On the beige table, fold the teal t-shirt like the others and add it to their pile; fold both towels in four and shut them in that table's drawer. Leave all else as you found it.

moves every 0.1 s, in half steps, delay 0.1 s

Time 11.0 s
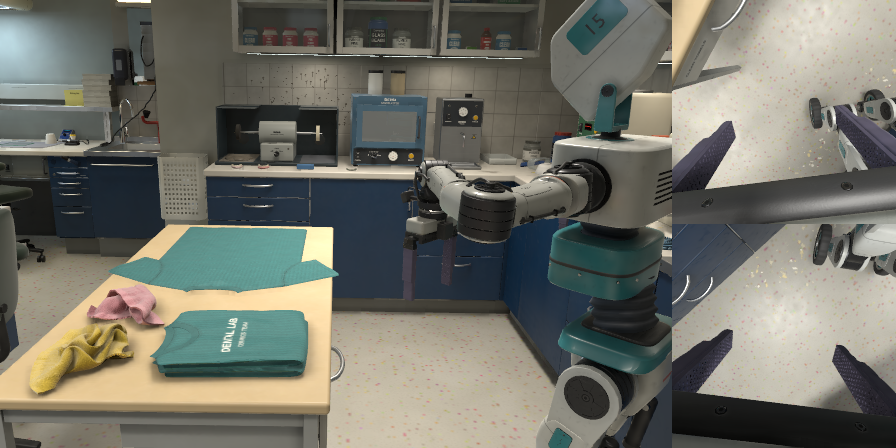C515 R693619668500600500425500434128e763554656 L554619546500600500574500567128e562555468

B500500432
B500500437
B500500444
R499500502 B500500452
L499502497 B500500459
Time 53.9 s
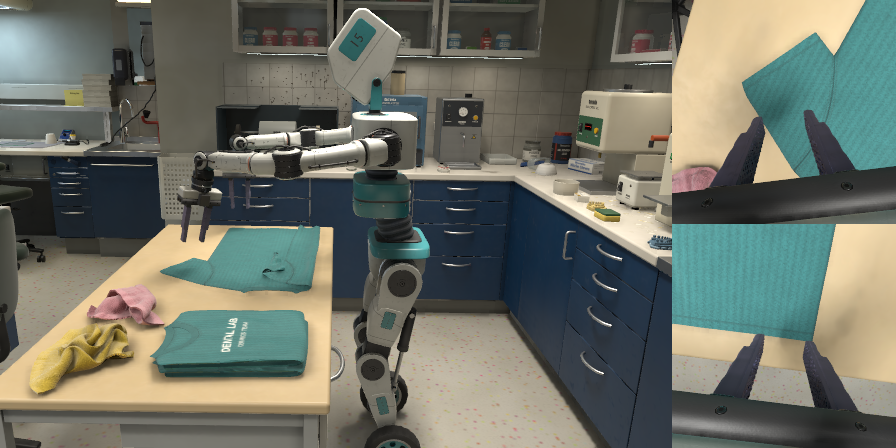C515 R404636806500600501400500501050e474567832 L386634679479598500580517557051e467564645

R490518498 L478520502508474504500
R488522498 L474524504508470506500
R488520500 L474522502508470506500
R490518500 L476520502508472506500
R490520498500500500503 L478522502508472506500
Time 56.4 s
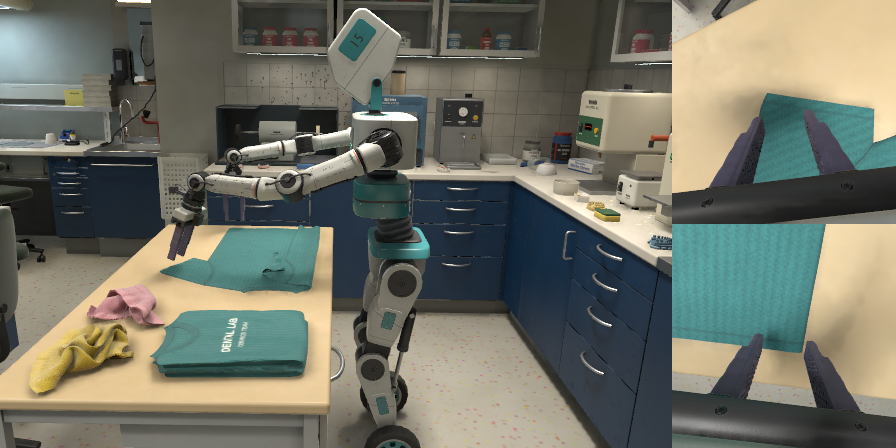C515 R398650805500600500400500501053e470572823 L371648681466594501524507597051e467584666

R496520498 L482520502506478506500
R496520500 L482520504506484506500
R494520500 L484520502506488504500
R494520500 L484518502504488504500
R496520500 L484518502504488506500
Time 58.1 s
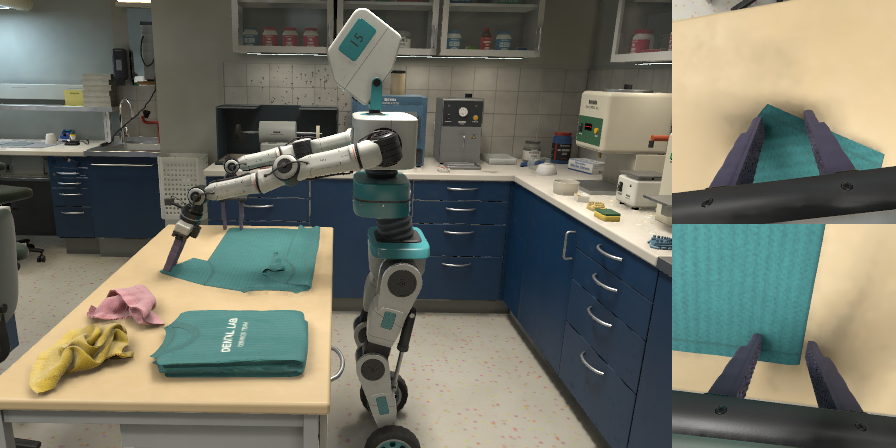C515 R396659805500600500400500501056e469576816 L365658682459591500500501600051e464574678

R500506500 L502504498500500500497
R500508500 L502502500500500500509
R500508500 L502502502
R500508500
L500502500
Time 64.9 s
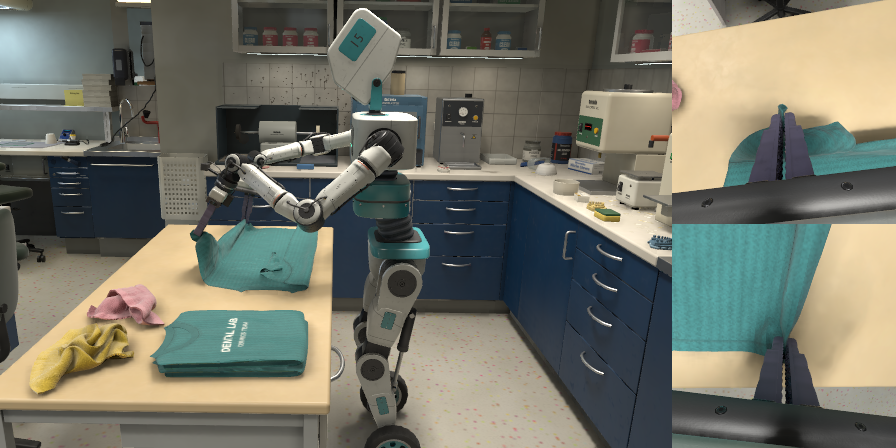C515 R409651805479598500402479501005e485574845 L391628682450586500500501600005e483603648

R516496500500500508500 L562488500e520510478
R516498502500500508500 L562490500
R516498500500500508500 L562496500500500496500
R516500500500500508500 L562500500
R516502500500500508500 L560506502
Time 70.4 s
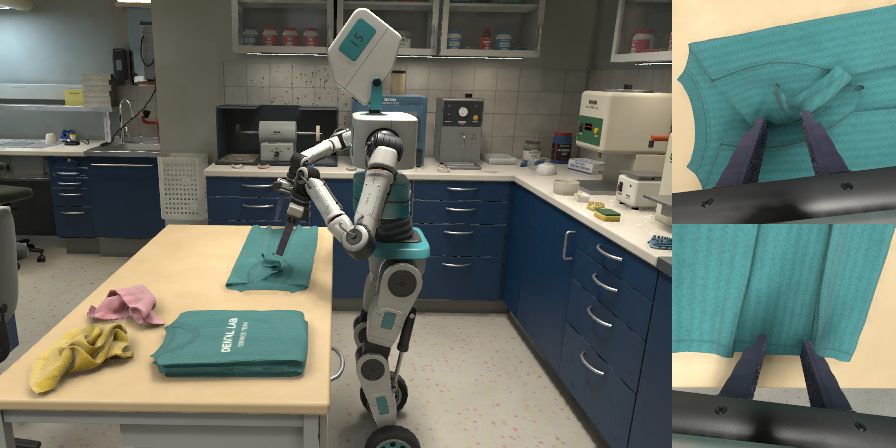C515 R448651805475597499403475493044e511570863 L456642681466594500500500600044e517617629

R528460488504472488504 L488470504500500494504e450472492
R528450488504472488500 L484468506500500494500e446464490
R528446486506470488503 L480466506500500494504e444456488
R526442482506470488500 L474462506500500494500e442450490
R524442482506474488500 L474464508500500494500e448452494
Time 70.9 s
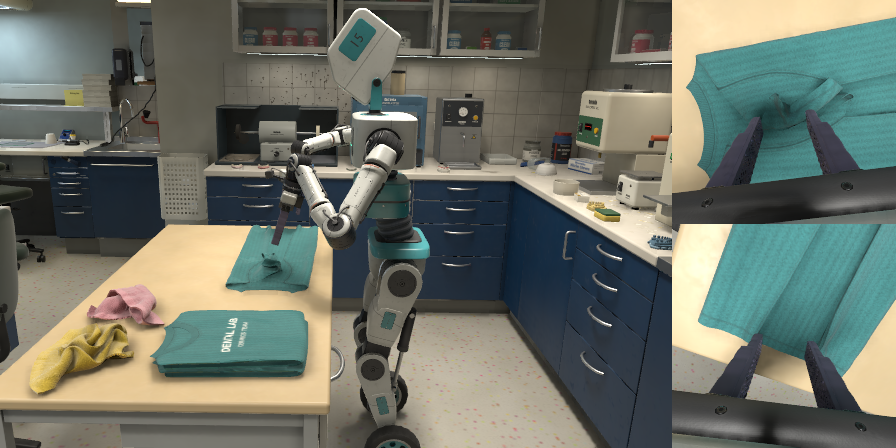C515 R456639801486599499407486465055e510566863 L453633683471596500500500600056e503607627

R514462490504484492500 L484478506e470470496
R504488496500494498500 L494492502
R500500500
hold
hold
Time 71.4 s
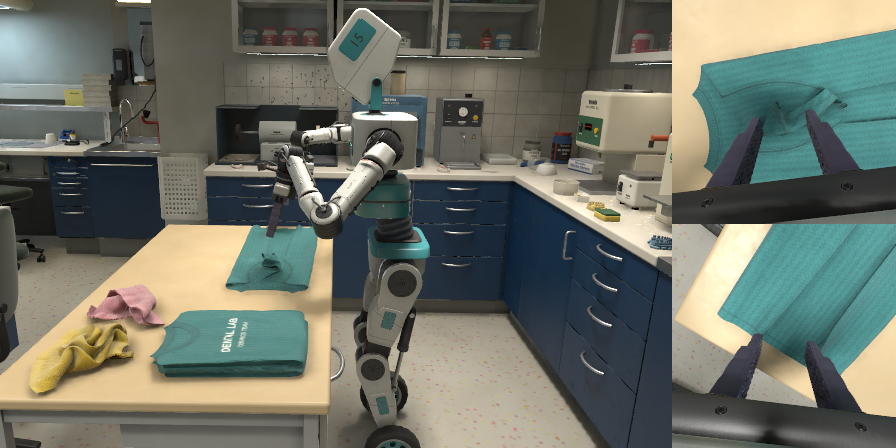C515 R460631799491600499412492453054e507564862 L449628684474597499500501600056e496601626

hold
L490510496502498486497e488488500
L480520492504494474500e476476500
L476522492504492470500e470472504
L478520492504494470500e470472506
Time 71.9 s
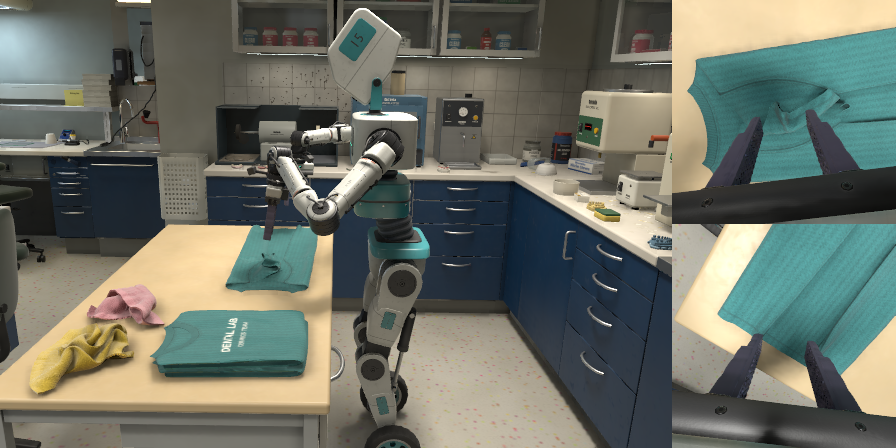C515 R460631799491600499412492453054e507564862 L446631683487599501497499600056e493598626

L482520494504494470500e470472508
L486520494504492470500e472474510
L488520494504492470500e472474514
L488520494504492470495e472476516
L490522496504492470500e470476520
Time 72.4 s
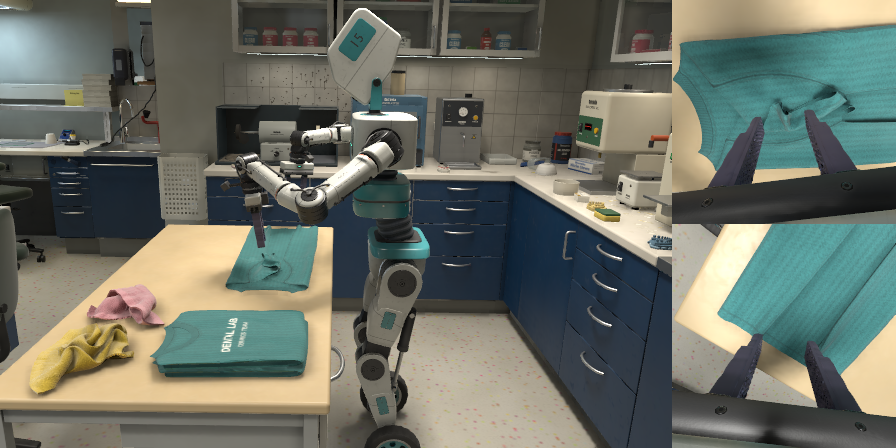C515 R460631799491600499412492453054e507564862 L442636681517598504490497599048e485591629

L492522498502494470500e472478524
L494522496502494470500e472480528
L496522496504492470500e472482532
L496522498504492472500e470484538
L498520500502494474497e472484542
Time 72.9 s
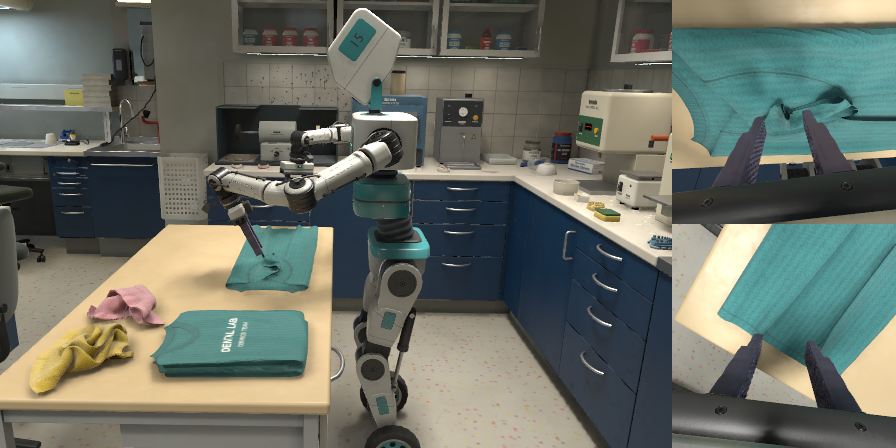C515 R460631799491600499412492453054e507564862 L440643680545589510482498598048e477585637

L502522500502494482500e480492530
L504522500502494490500e494498512
L506522500500496496500e498502504
L508522500500498496500e502504502
L514522502502496494500
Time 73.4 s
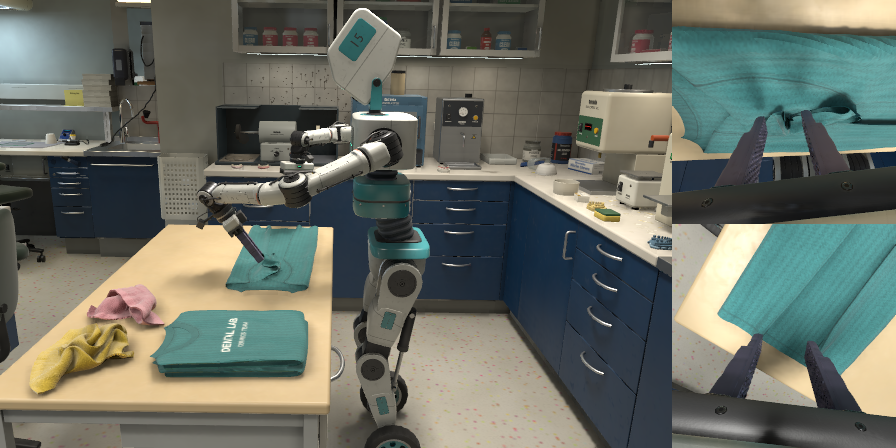C515 R460631799491600499412492453054e507564862 L441648680556582513478500597045e472583643

L516522502502496496500
L518524502500496496500
L520522504500498494500
L512512504502498496500
hold
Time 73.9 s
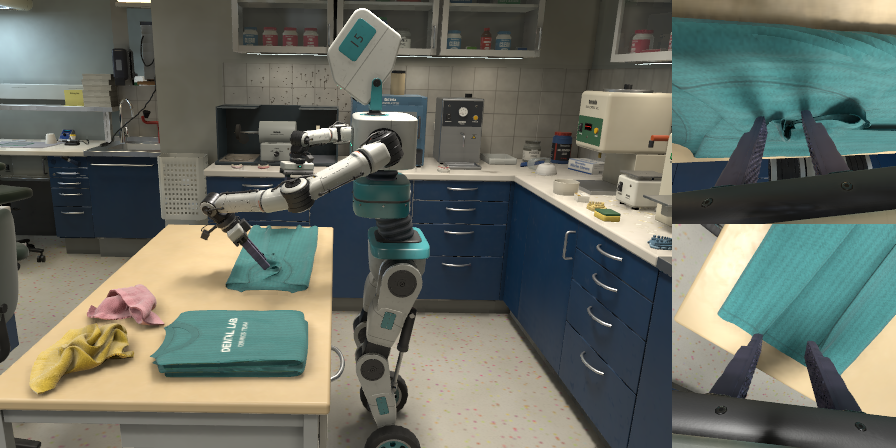C515 R460631799491600499412492453054e507564862 L446654681560579516475500597045e474586643

hold
L500500500
L500500500500500500490
L502502498498500500490
L504502498498502500490
L504502498
L502502498500500500490
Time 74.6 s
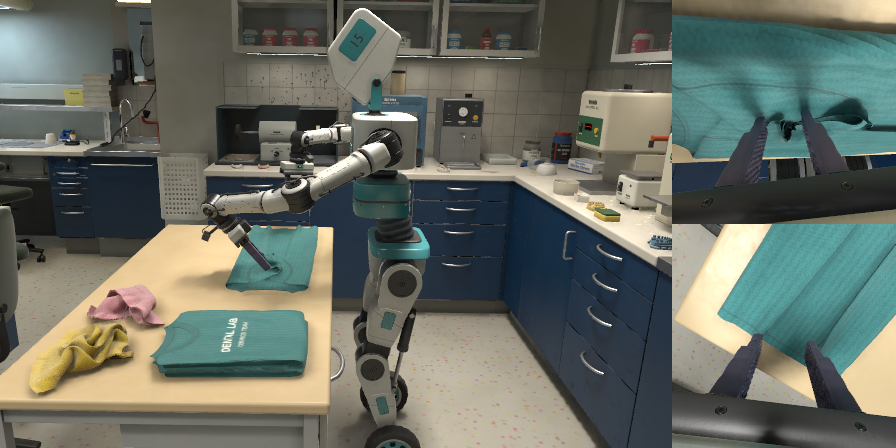C515 R460631799491600499412492453054e507564862 L446655681560579516475500597035e474587643

L502502498500500500490
L500502498500500500490
L500500500
L500500500500500500490
L500500500500500500490
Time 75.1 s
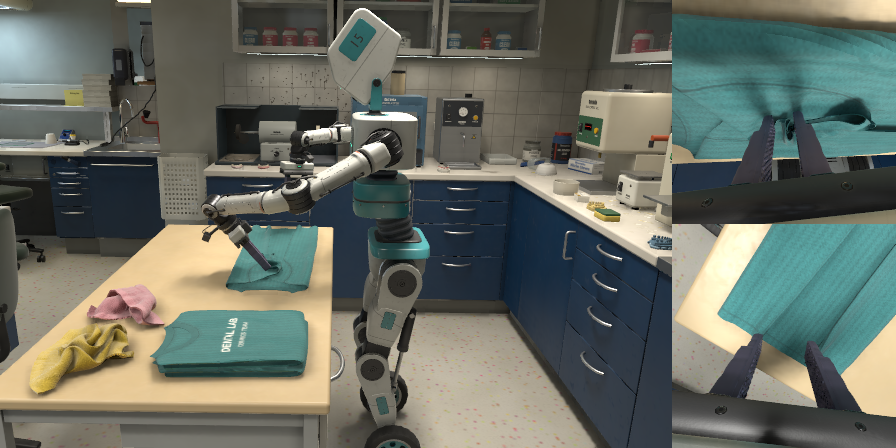C515 R460631799491600499412492453054e507564862 L447655680560579515475500597025e475587642

L500500500500500500492
L500500500500500500493
hold
L500500500500500500495
hold
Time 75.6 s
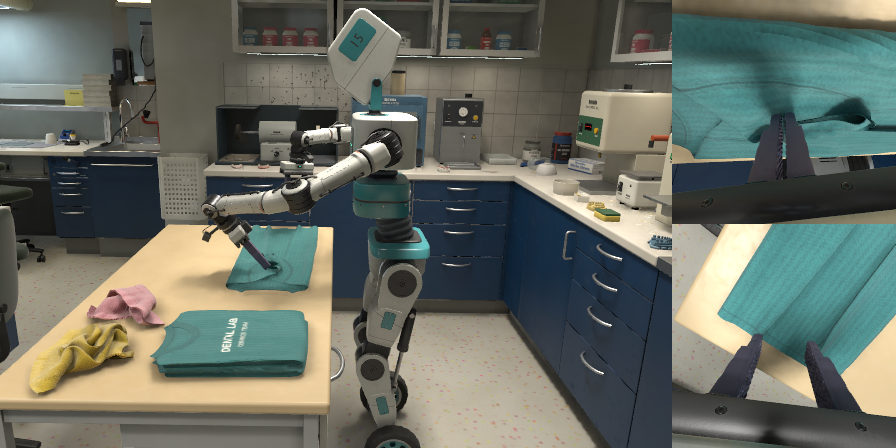C515 R460631799491600499412492453054e507564862 L447655680560579515475500597006e475587642

hold
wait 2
L500486500498504510500e506484474
L504472500496506518500e508470454
L508466500496506520500
L510470500498506518500
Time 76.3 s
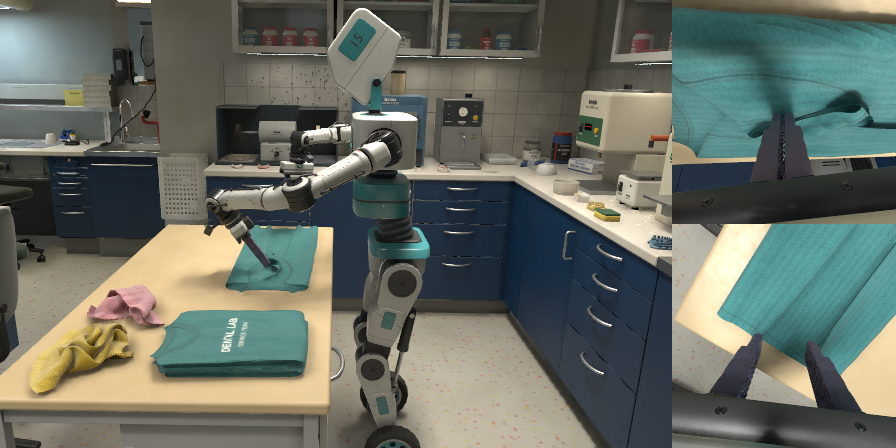C515 R460631799491600499412492453054e507564862 L447652680554583512477500597003e476584637

L510474498498508516500
L508476498496508518500
L510478500496506520500
L512480500496506522500
L514480500498506524500
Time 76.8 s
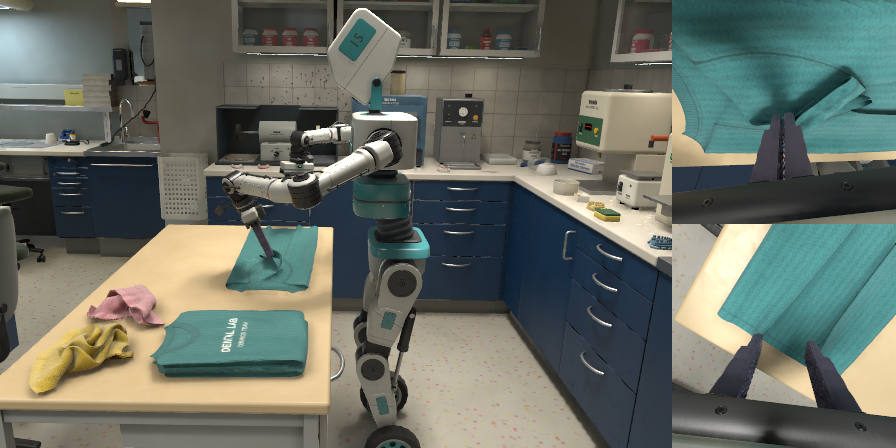C515 R460631799491600499412492453054e507564862 L450645680538592506484500599003e481580627

L516482498498506524500
L518484498498506524500
L520486500496506524500
L520490498496506522500
L520496498498506522500
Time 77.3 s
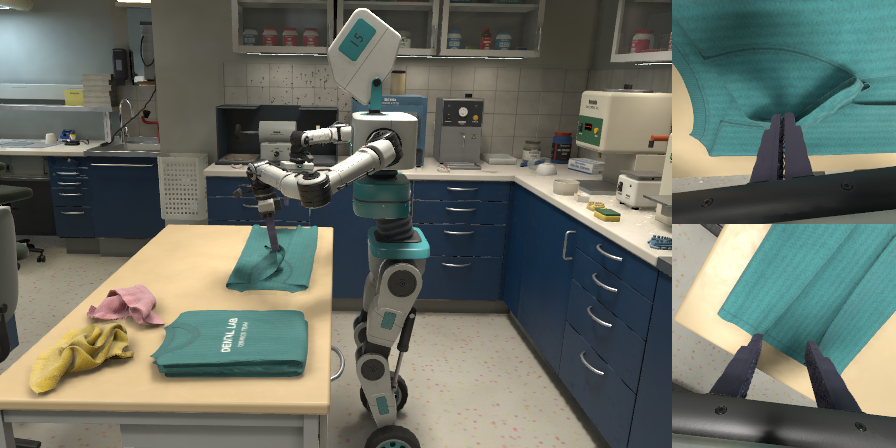C515 R460631799491600499412492453054e507564862 L454640680515599502489500599003e488577618

L520500498498506520500
L520504498498506520500
L520510498500506518500
L522514498500506518500
L522516498498506518500
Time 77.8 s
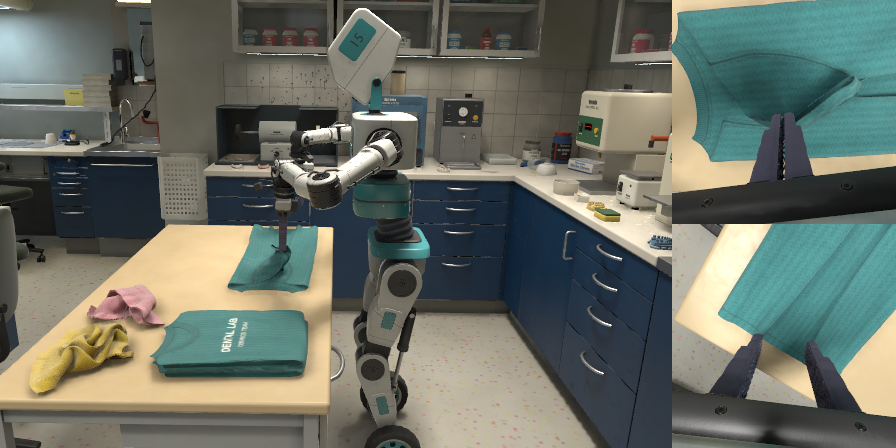C515 R460631799491600499412492453054e507564862 L460641680495600500495500600003e495576611

L520518498498506518500
L518520498500506518500
L516518498500506518500
L516516498500502516500
L514516500500500514500
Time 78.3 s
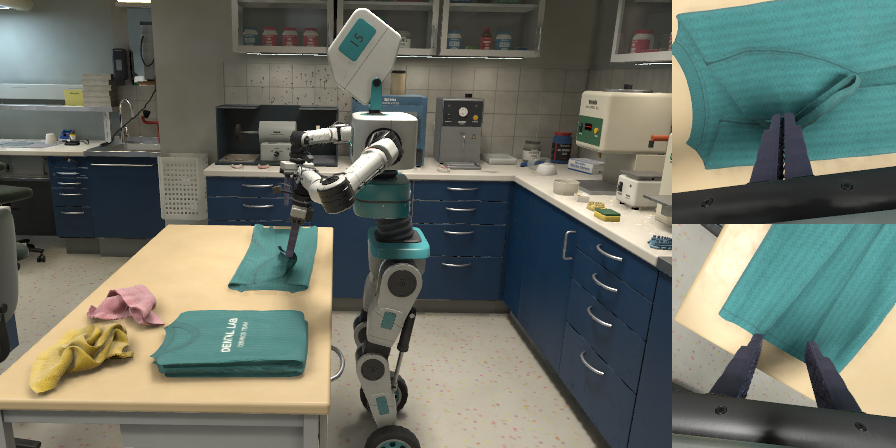C515 R460631799491600499412492453054e507564862 L465646679477597500500500600003e502578607

L512518500500500512500
L510520498500500512500
L508520498500500512500
L508518500500502510500
L506510500500502506500
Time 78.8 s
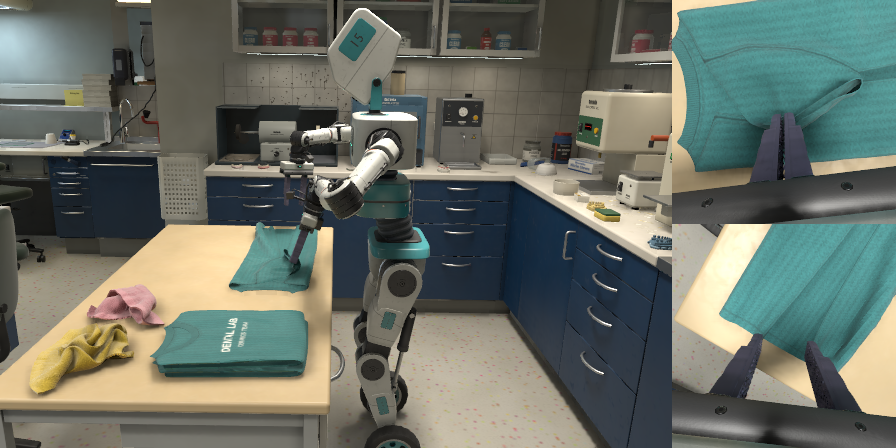C515 R460631799491600499412492453054e507564862 L468651679465594500500500600003e508581605

hold
hold
hold
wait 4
L500502500
hold
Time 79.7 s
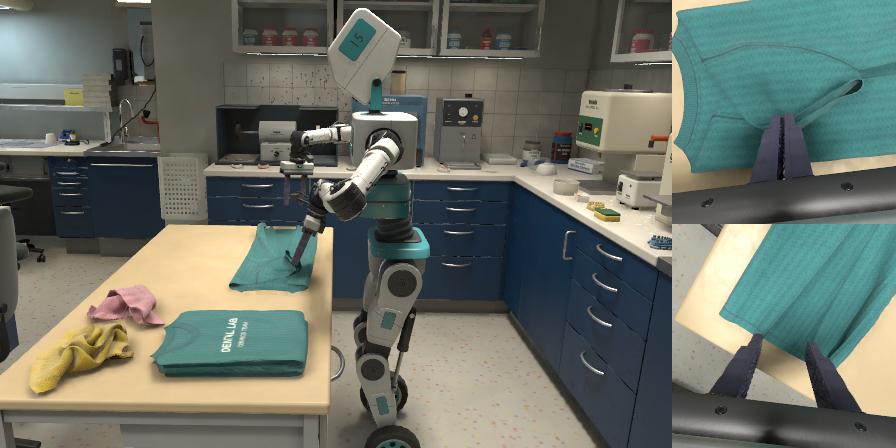C515 R460631799491600499412492453054e507564862 L469652679462593500501500600003e509582605

L500500500
hold
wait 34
L490480500500500496500
L480458500500500492500
L474450500500500488500
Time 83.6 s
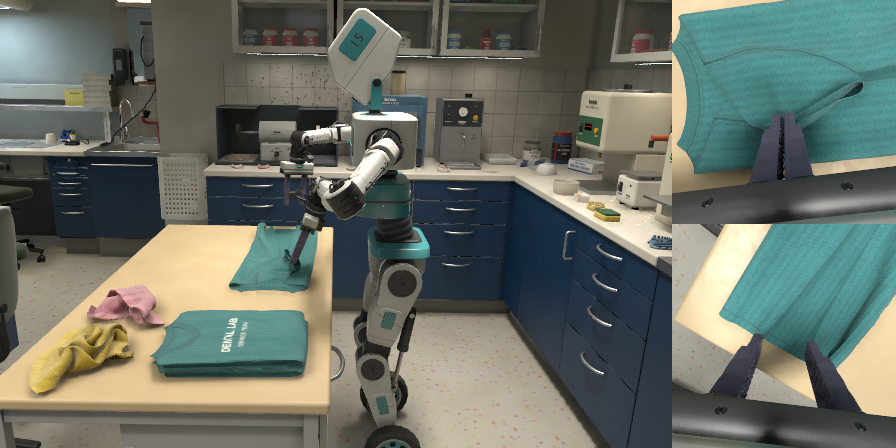C515 R460631799491600499412492453054e507564862 L466647679465594501501500600003e507580605

L470452500498500488500
L468452500498500488500
L468452500500500490500
L466452500
L462450500
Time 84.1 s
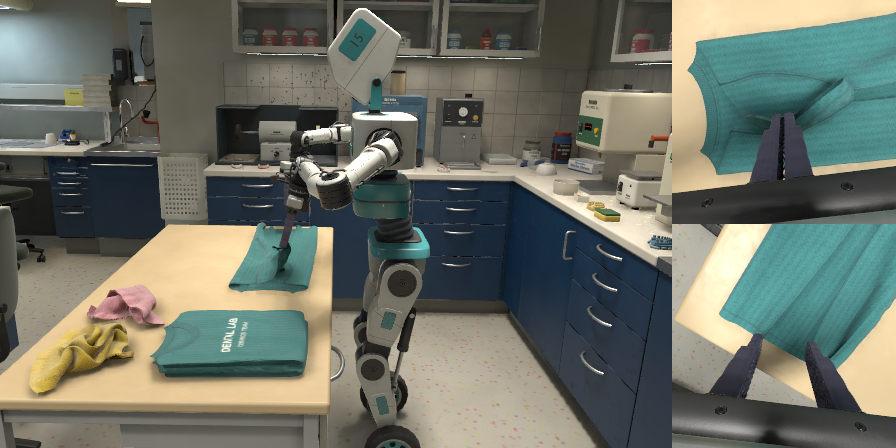C515 R460631799491600499412492453054e507564862 L459635679474597500500500600003e501575607

L460448498
L458448498
L456450500
L454452500
L450456500500500500500
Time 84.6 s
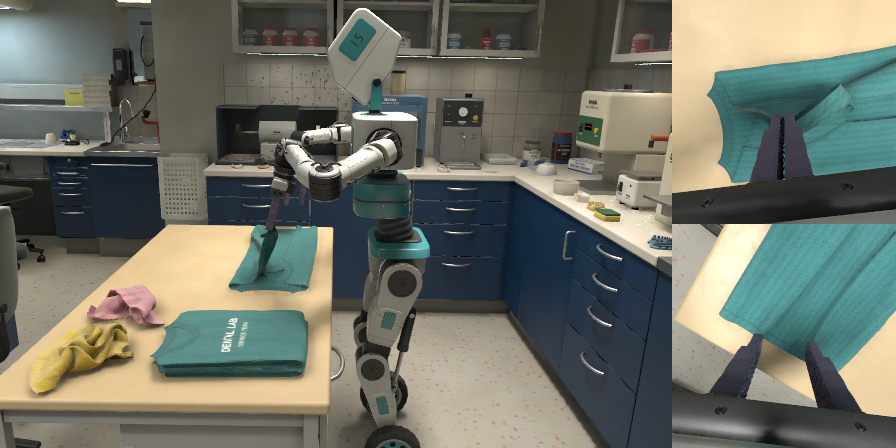C515 R460631799491600499412492453054e507564862 L446620679474597500501500600003e493570611

L446460498
L440462498500500504500e476482516
L432464498500500508500e476482518
L426468498500500508500e474484522
L422470498500500508500
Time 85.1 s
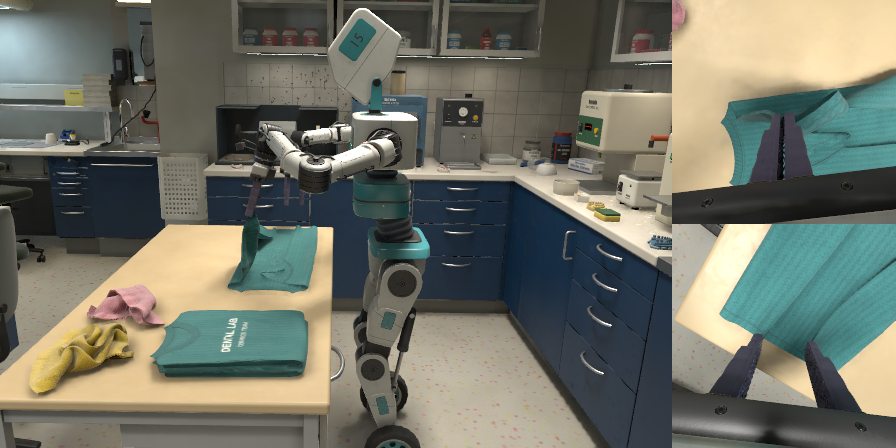C515 R460631799491600499412492453054e507564862 L430610678472596500500500600003e487566615

L422476498500500510500
L424486498500500510500
L426496498498500510500
L430504500498500508500
L434514502500500508500
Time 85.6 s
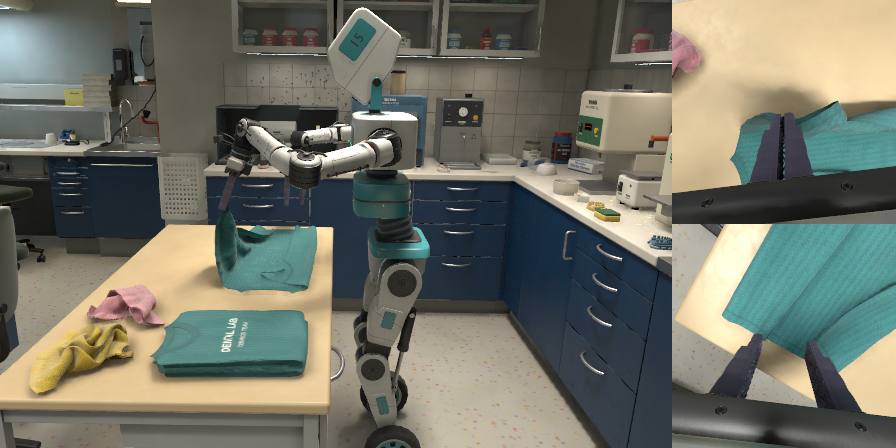C515 R460631799491600499412492453054e507564862 L410606678465594500500500600003e480565622

L436520500500500508500
L438526498500500506500
L440528500500500506500
L442530502500500508500
L444532502500500508500e488508522
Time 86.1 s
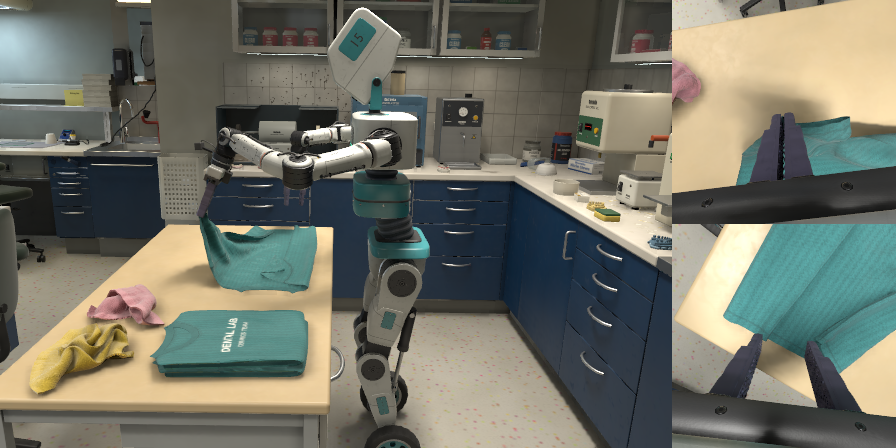C515 R460631799491600499412492453054e507564862 L391614678460592500500500600003e474567631

L446534500500500508500e488508522
L448536500500500510500e490510520
L450542500500500510500e492518522
L450546502500500508500
L452550502500500508500
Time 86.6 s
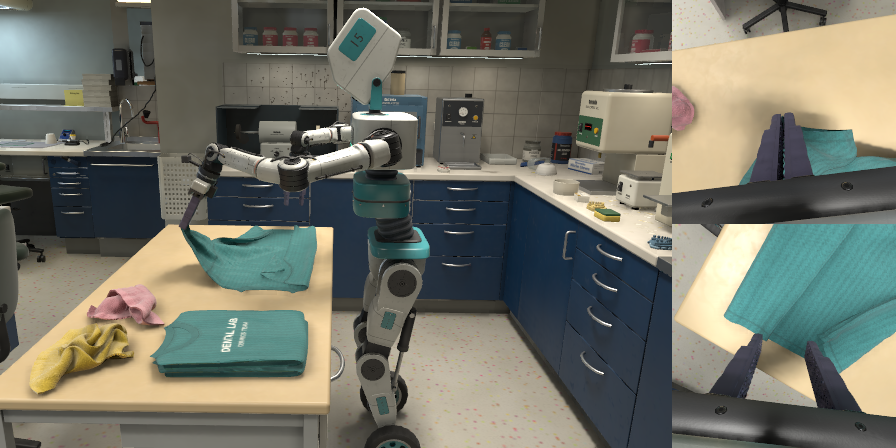C515 R460631799491600499412492453054e507564862 L377623678454589500500500600003e471570637

L456552502500500510500
L460550500500500510500
L466550500500500510500
L470550502500502510500
L474550502500500510500
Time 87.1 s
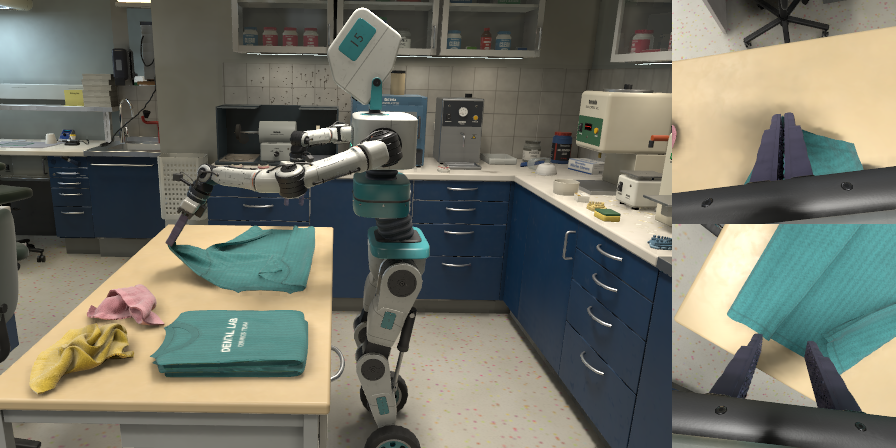C515 R460631799491600499412492453054e507564862 L366638679447585500500500600003e469576645

L476548502500500510500
L480548502500500510500
L482548502500500510500
L486544502500500510500
L492526500
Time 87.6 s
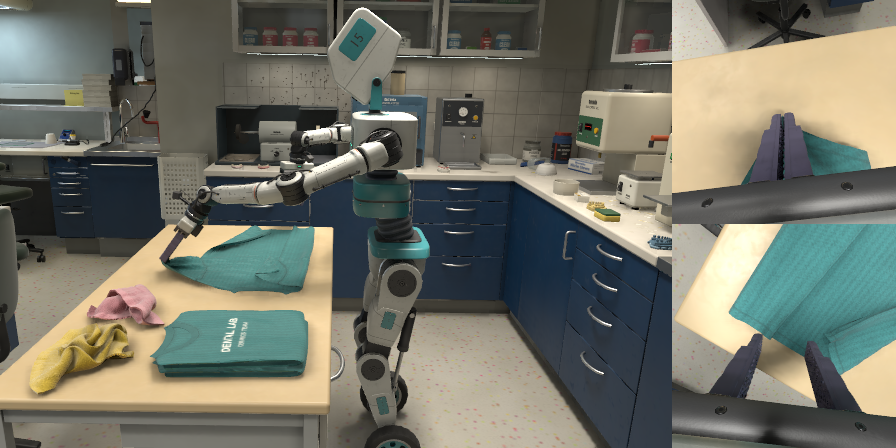C515 R460631799491600499412492453054e507564862 L361651679440580500500500600003e470583651

L498508500
hold
hold
hold
L500500500
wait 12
R486508494500512498497
R470514488500524496500
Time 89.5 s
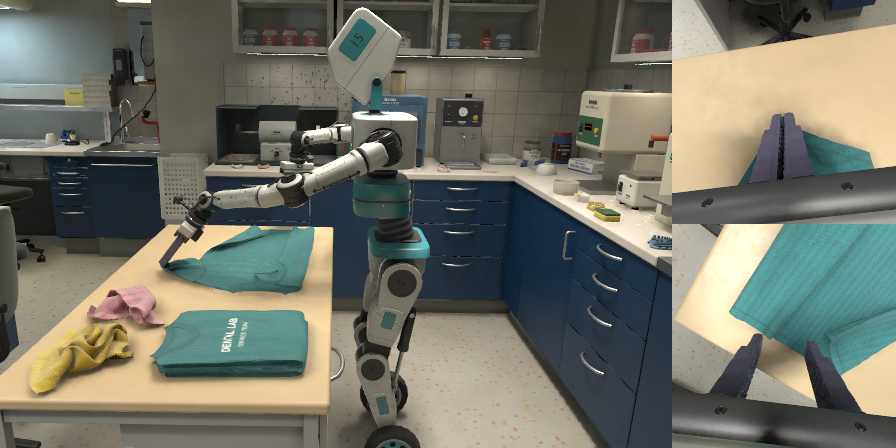C515 R459631799491600499411492454055e507564862 L360653679439579500500500600003e470585653

R464518486500528496500
R466518488498528498497e470504482
R468518488498528498500
R468518488500528498500
R470520488500528498500
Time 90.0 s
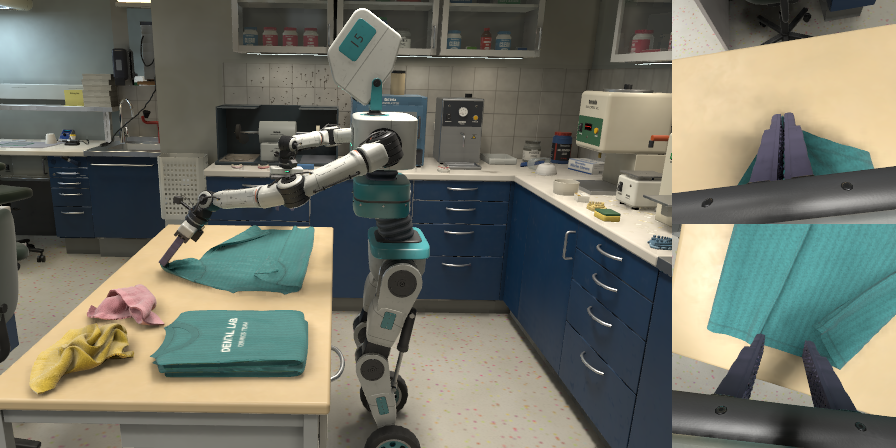C515 R449636795496600501402496482049e496567855 L360653679439579500500500600003e470585653

R472520488498528498495
R474520488498528498500
R474518488498526498500
R474520490500526498500
R474520490500528498496
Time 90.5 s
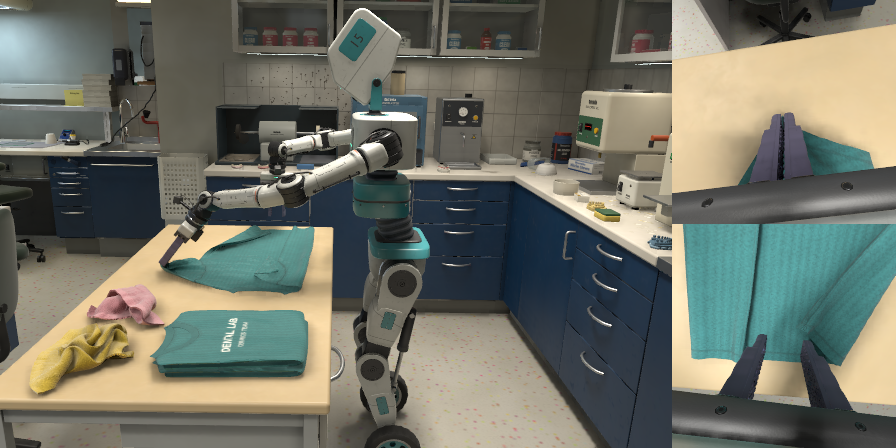C515 R442641792498600500400498506044e491570851 L360653679439579500500500600003e470585653

R476520490498528498500
R476520490498528498500
R478520490500524498500
R478520488500518500500
R480522490500518502500
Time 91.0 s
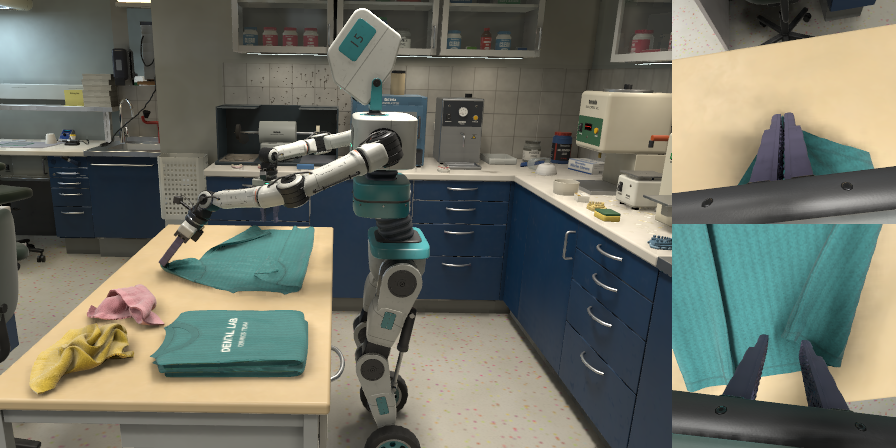C515 R435648789501600500405501532040e485574844 L360653679439579500500500600003e470585653

R482524490500518502500
R482524490500518500500
R484520492500516500500
R490512494500510500500
hold
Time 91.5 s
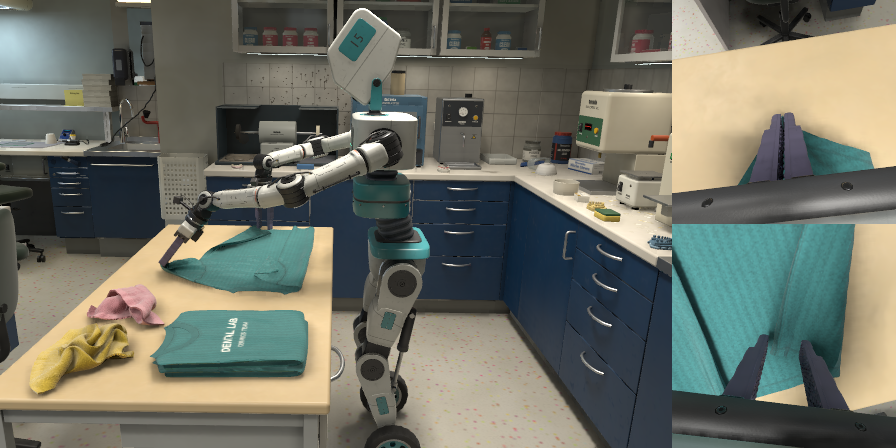C515 R431653787501600500411501546040e483577841 L360653679439579500500500600003e470585653

hold
hold
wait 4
R502508500
R504516500500500502500
R506520500
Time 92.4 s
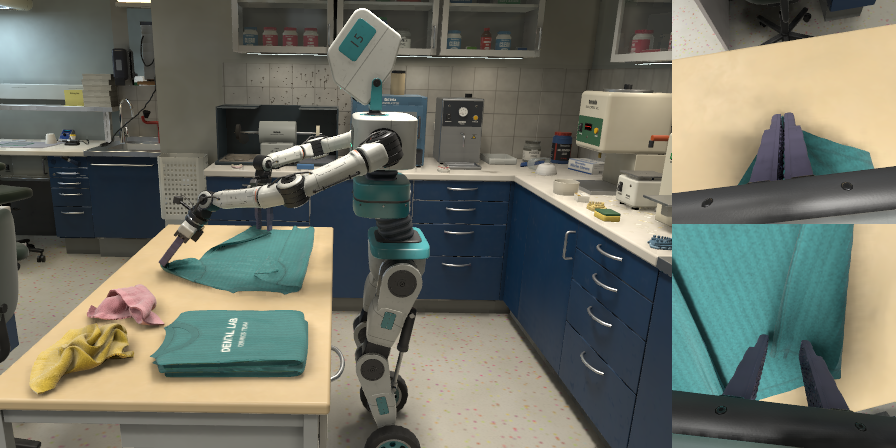C515 R431655787500600500411500546040e483578840 L360653679439579500500500600003e470585653

R506518500
R506518500
R506518500
R504512500
hold
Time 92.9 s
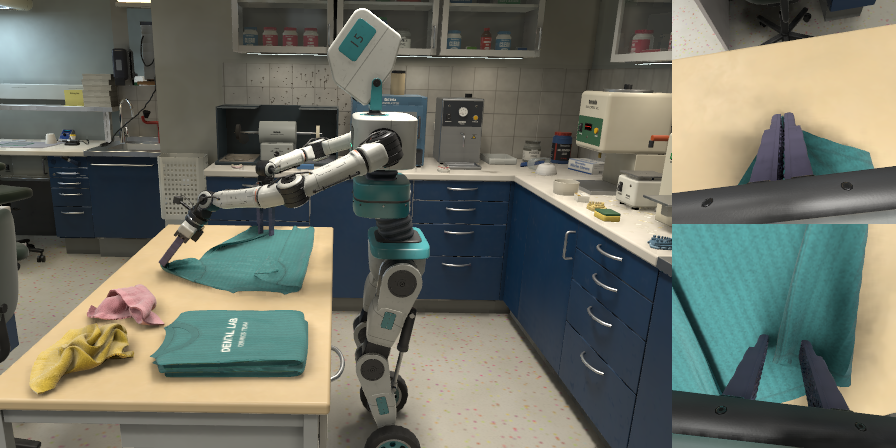C515 R433659787500600500411500546040e484579841 L360653679439579500500500600003e470585653

hold
R500500500500498500482
hold
hold
hold
hold
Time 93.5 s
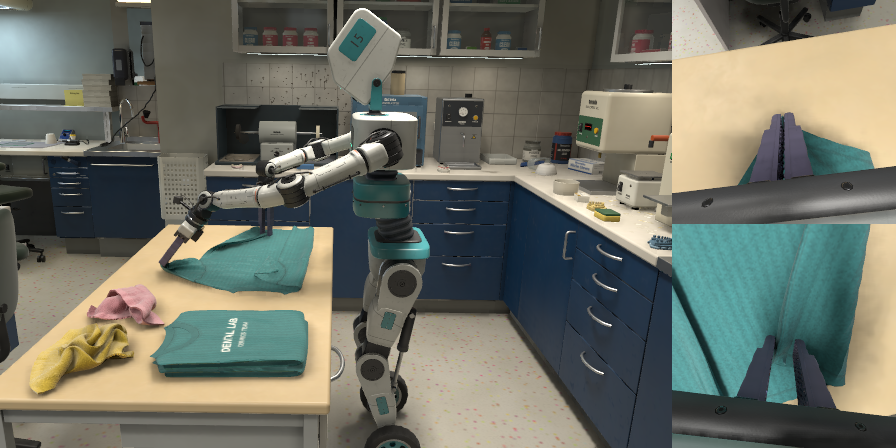C515 R433659787500600500411500545022e484580841 L360653679439579500500500600003e470585653

hold
R500500500500502500490
R500500500500500500490
R500500500500500500494
R500500500500500500494
R500500500500500500495
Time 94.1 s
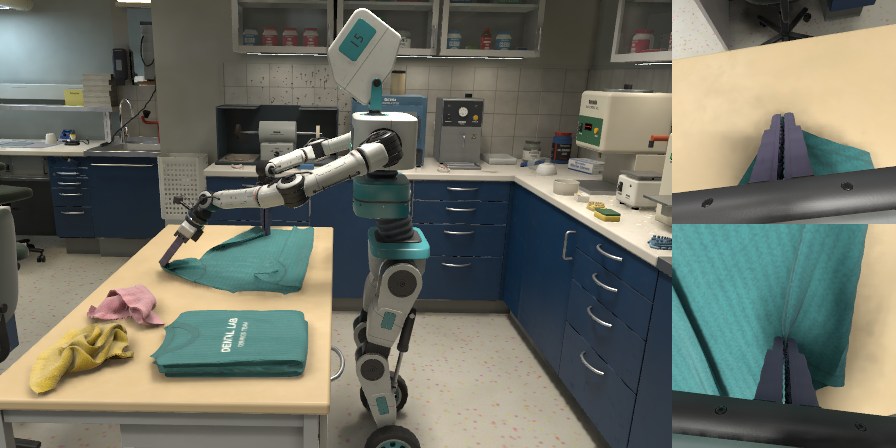C515 R433659787500600500411500546003e484580841 L360653679439579500500500600003e470585653

hold
hold
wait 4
R498494502500498506500
R494486504500494512500
R494482506500492516500
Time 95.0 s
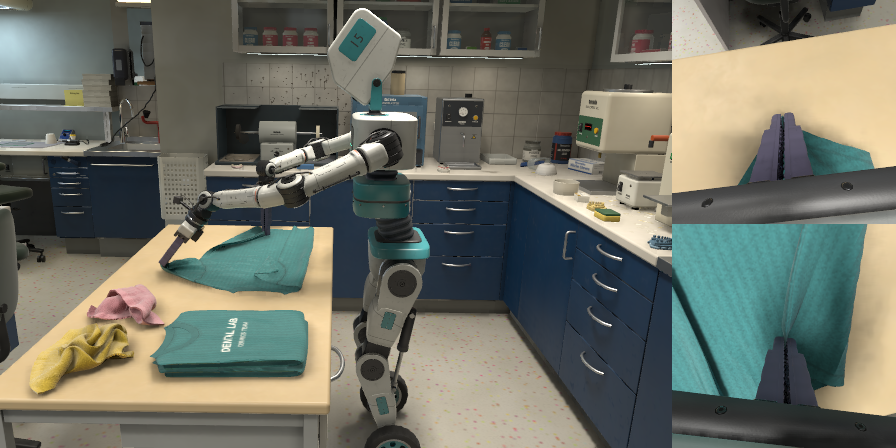C515 R433659787498600500411498545002e484579841 L360653679439579500500500600003e470585653

R494482506500492516500
R494482506500492514500
R494482504500494512500
R496488502500496508500
hold
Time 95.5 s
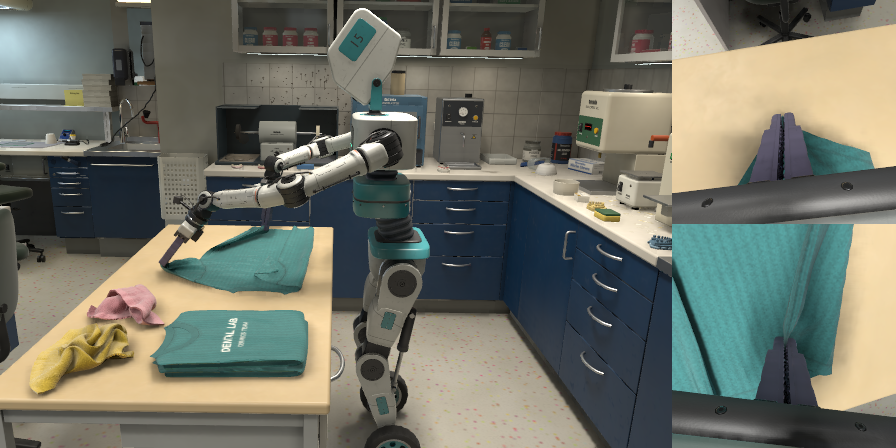C515 R431654788484599500409486539002e488577846 L360653679439579500500500600003e470585653

hold
hold
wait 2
Re508522498
Re514540494
R500502500e514542492
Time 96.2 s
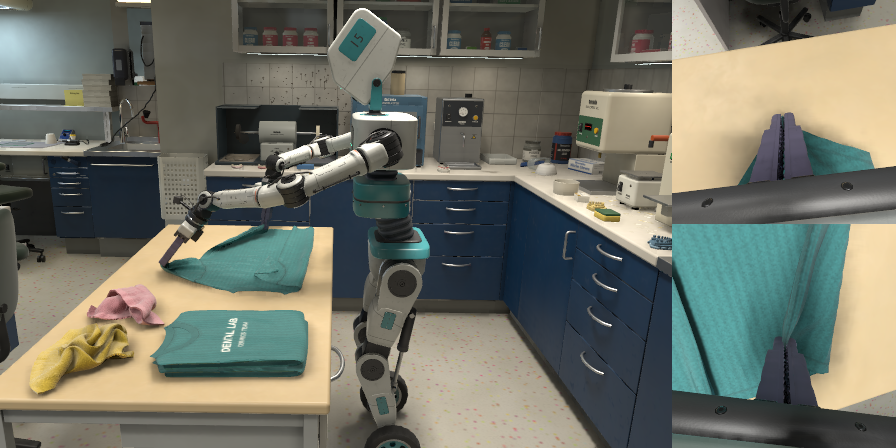C515 R431653788483599499409485538002e489579847 L360653679439579500500500600003e470585653

Re512540490
R500500500e514540490
R498498502502500502500e512534490 L502494500
R492494506502496504500e506516496 L508476498
R488490510502492504500 L514460498500500498500e502480468
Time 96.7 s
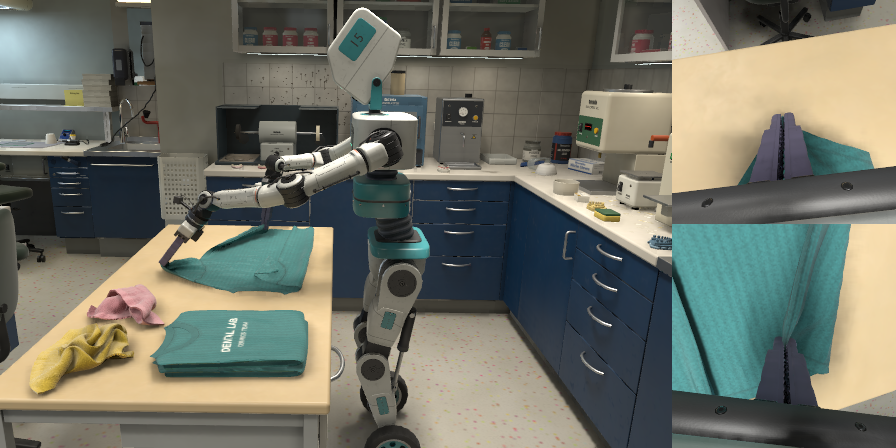C515 R431653789483598500409484538002e493589844 L360653679439579500500500600003e470585652

R484488512502490504500 L520454498500500496500
R484488512502492504500 L524454500
R486488514502492502500 L528456500500502496500
R486488514504490504500 L530454498
R484488514504490504500 L534454498
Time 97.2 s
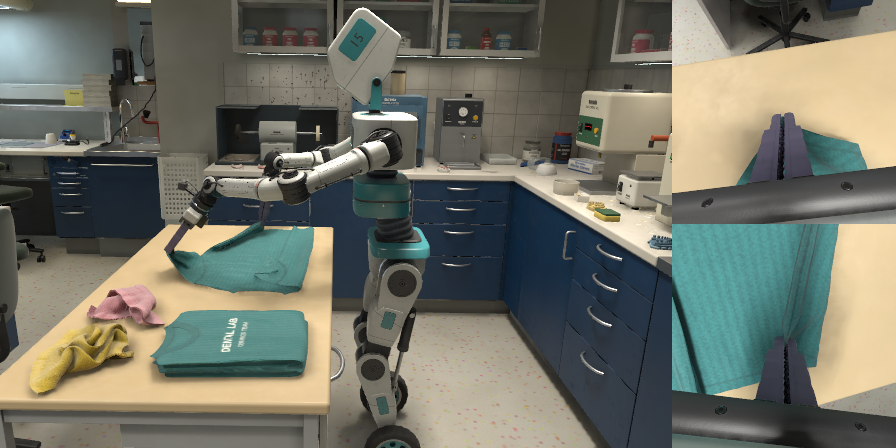C515 R427650792480598500407481530002e493588845 L366641679440580500500500600003e472580643

R484488514502490504500 L540452500
R484488516502490504500 L546450500
R484488516502490506500 L550452498
R484490516502490506500 L552458498e518482462
R486492514504490506500 L554464500e518482464
